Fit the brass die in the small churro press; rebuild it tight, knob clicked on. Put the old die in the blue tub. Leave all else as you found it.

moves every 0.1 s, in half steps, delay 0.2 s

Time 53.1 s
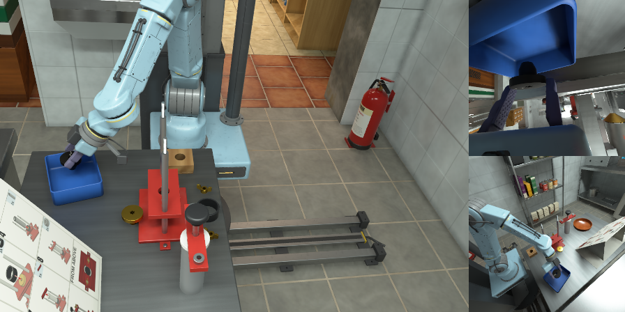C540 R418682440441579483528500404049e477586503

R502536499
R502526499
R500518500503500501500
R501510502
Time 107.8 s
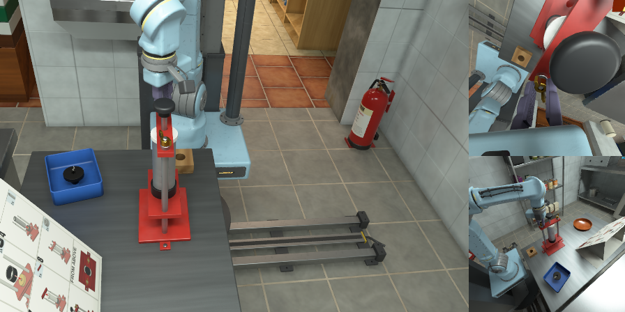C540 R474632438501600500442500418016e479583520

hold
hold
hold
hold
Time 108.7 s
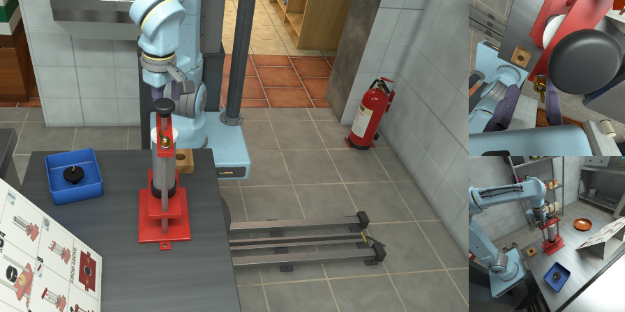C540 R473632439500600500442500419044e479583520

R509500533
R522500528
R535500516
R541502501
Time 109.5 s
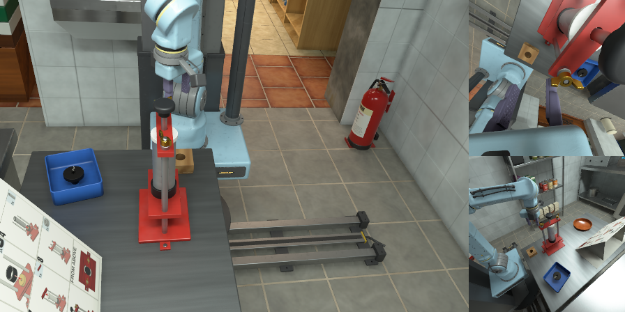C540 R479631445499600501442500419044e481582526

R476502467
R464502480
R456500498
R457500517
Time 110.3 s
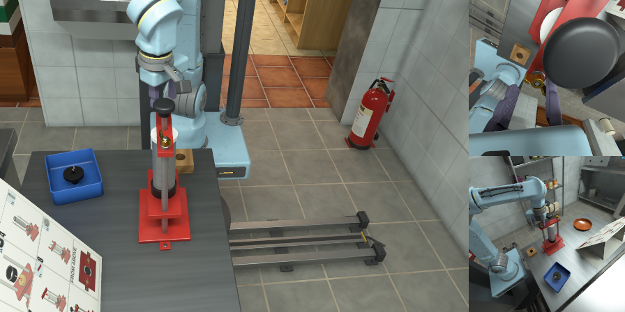C540 R471632440499600501442500419044e479583521

R538500519
R545500503
R540502482
R530502468
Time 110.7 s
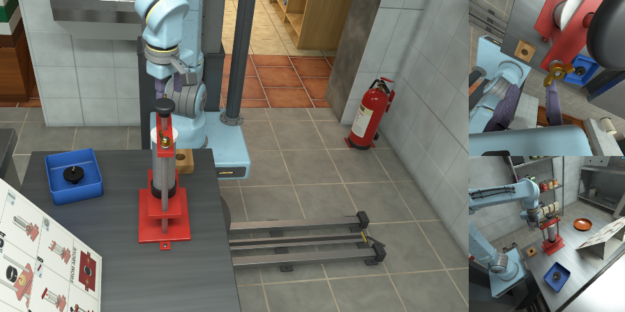C540 R475632447499600500442500419044e481582528

R514502460
R495500461
R474500467
R462500481
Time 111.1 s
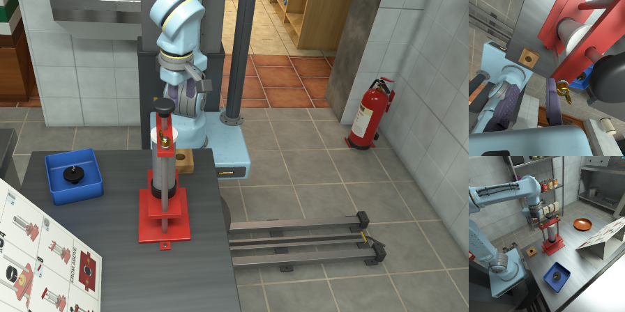C540 R481632441499600501442500419044e480582522

R456500498
R459502517
R468502532
R482500542
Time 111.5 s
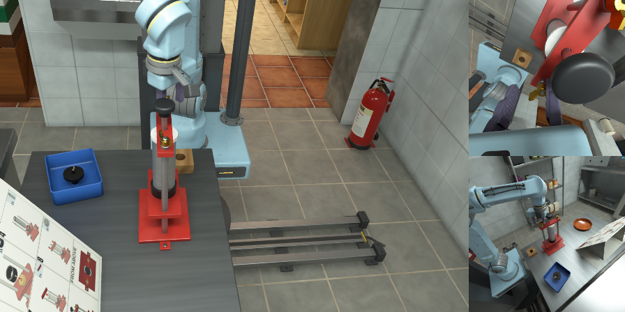C540 R475632437500600501442501418044e479583518

R508498540
R524500531
R537500517
R542500502
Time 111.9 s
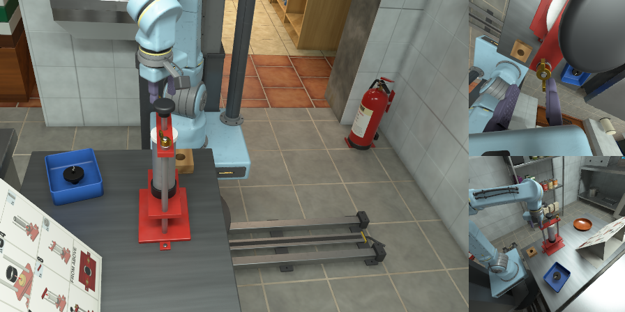C540 R471632444499600501442500419044e480582525

R541500483
R530500468
R514502460
R494502459
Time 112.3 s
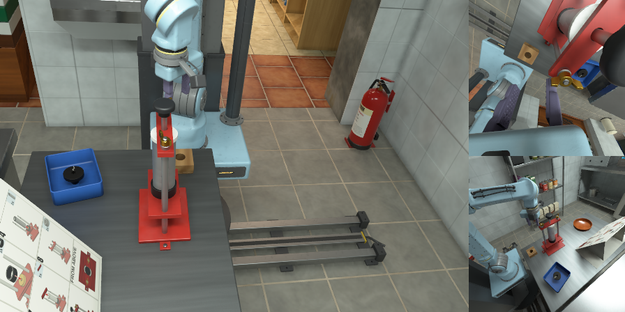C540 R479632445499600501442500419044e481582526

R476500469
R464500480
R456500498
R457502515
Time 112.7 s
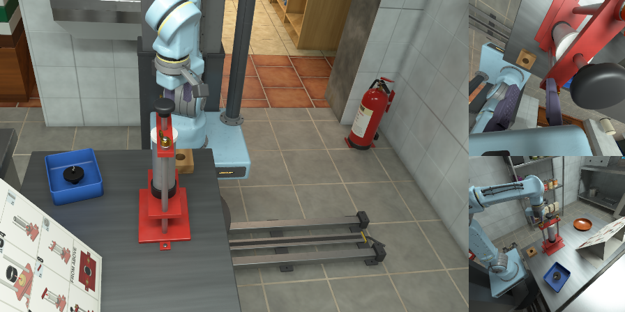C540 R479632437499600501442500419044e479583519

R468502532
R484500541
R506498541
R522500534
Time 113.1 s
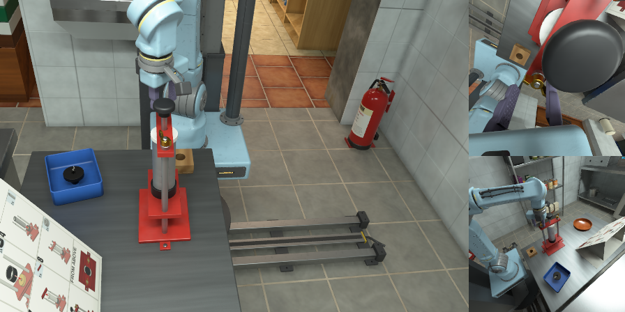C540 R471632440499600501442500418044e479583521

R538500519
R544500502
R540500482
R530500468
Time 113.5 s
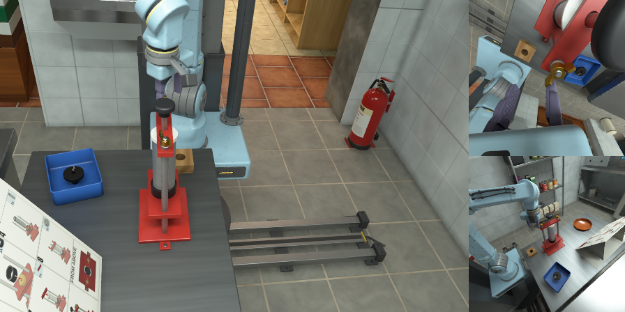C540 R474632447499600501442500419044e481582528

R513502458
R496502458
R482500471
R475500482
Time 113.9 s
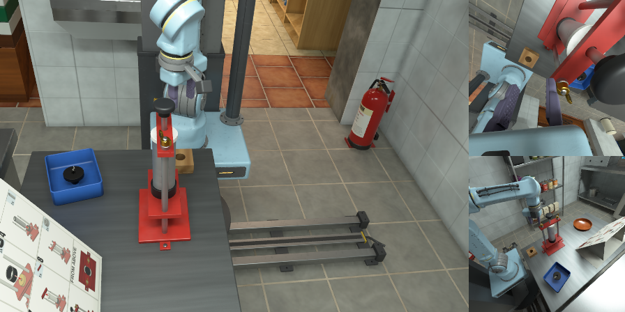C540 R481632441499600501442500419044e480582522

R471500492
R469500498
R467500505
R470500512
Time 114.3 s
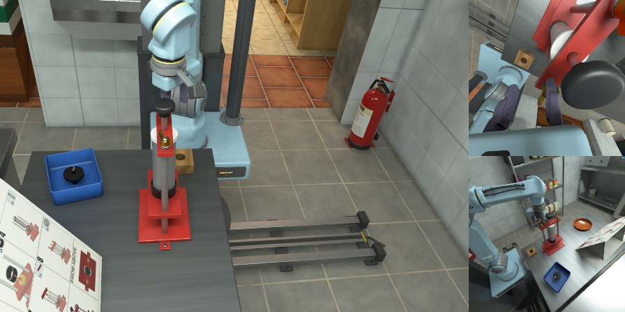C540 R478632437500600501442501418044e479583518

R470500516
R471500520
R484500515
R493500509
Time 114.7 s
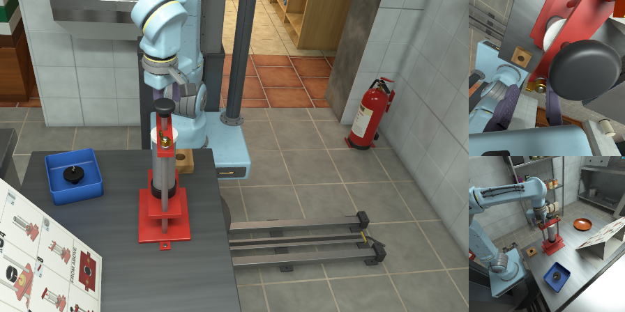C540 R473632438500600500442500418044e479583520

R496500506
hold
R503500501500500500516
R509496490
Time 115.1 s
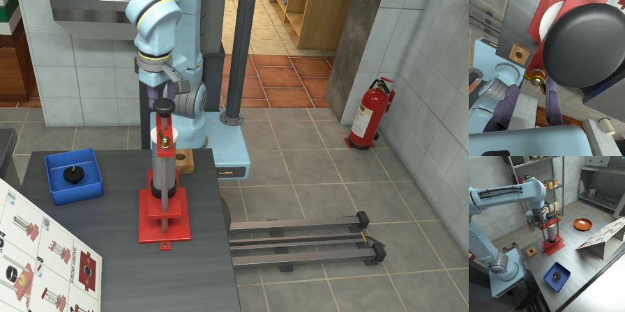C540 R471633440499600500442500418044e479583521

R515484483
R515460490
R521440509
R547444537
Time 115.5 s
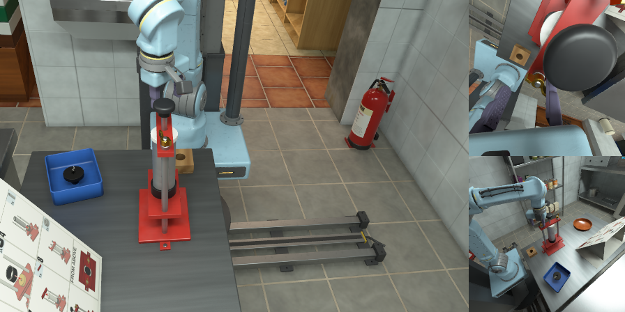C540 R473631438499600501442500418060e479583519

R570462560
R575472569
R568480561
R551486546
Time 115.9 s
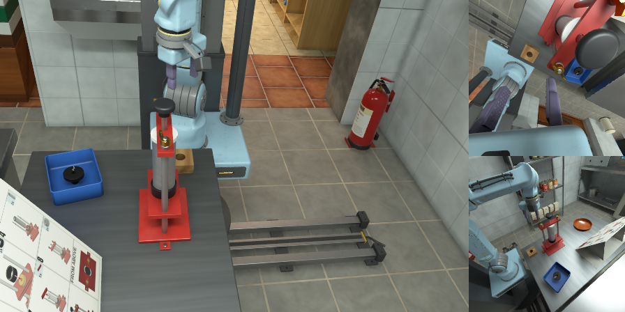C540 R482620445499600500442500418060e481582525

R534492530
R513496512
hold
hold
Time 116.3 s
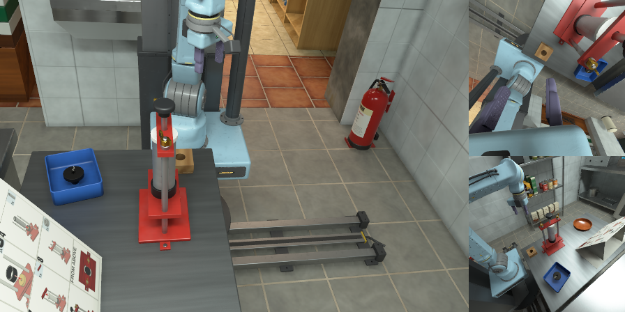C540 R493617455499600500442499419060e483582534

hold
R502500499
hold
R500500500
hold
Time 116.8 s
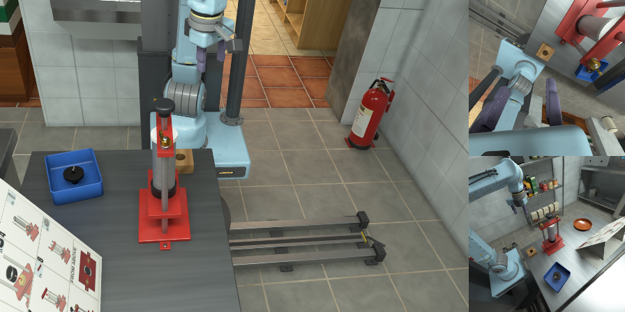C540 R494617455499600500442500419060e483582535

hold
hold
hold
hold
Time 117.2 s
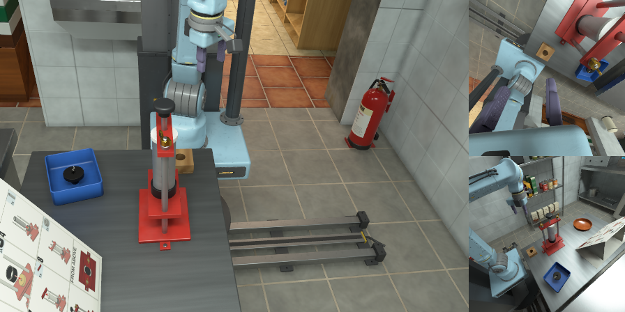C540 R494617455499600500442500419060e483582535

hold
hold
hold
hold
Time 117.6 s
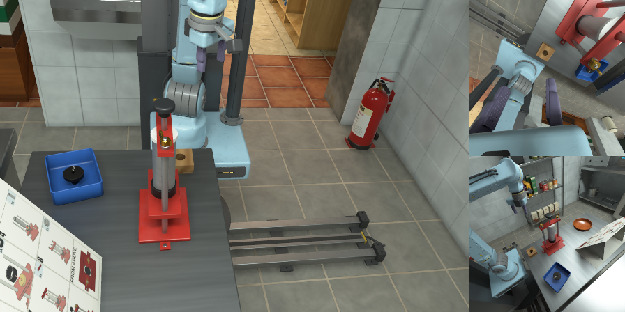C540 R494617455499600500442500419060e483582535

done
